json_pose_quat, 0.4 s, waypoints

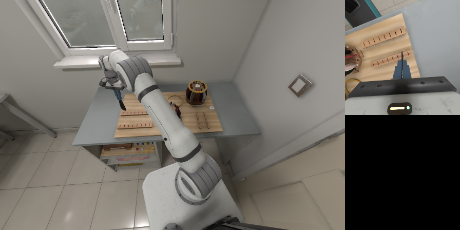R 676 248 190, -16 6 -99, 50 87 -3, 2. Base. Head -20 52. Camera -6 124 761, 58 -22 -78, -35 -94 0
{"arm": {"position": [0.676, 0.248, 0.190], "rotation": [0.086, -0.257, -0.962, -0.008], "gripper": 0.002}, "base": [0.000, 0.000, 0.000], "head": [-0.355, 0.902]}

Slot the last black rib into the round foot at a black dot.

{"arm": {"position": [0.641, 0.173, 0.189], "rotation": [0.048, -0.588, -0.807, 0.007], "gripper": 0.000}}
